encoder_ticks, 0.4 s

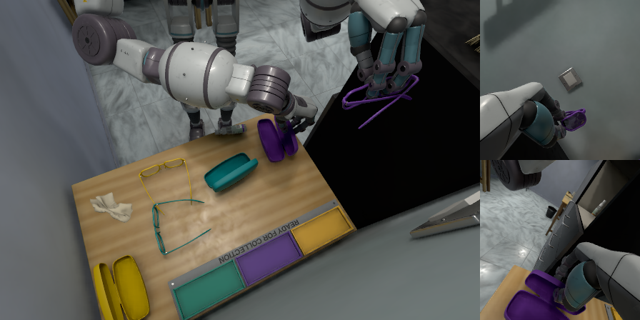R joints 47 9 -62 89 60 -70 -39, 504 237 85, 0 0 -100, -16 99 0, 10, tips 21 42 152, 33 73 154, 8 73 154. L joints 26 20 -9 134 -11 -85 29, 643 275 426, 54 18 -82, -78 -25 -57, 0, tips 21 -47 152, 35 -63 155, 9 -66 154. Torso joints 562. Base. Camera 908 -6 743, -42 10 -90, 11 99 6
2579,2148,1339,3060,2736,1251,1601,10,21,42,152,33,73,154,8,73,154,2343,2281,1946,3575,1917,1082,2375,0,21,-47,152,35,-63,155,9,-66,154,562,0,0,2048

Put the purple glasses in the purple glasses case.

2589,2149,1344,3080,2739,1233,1618,44,22,25,153,33,90,154,8,89,154,2343,2281,1946,3575,1917,1082,2375,0,25,-73,141,30,-49,149,8,-53,147,562,0,0,2048
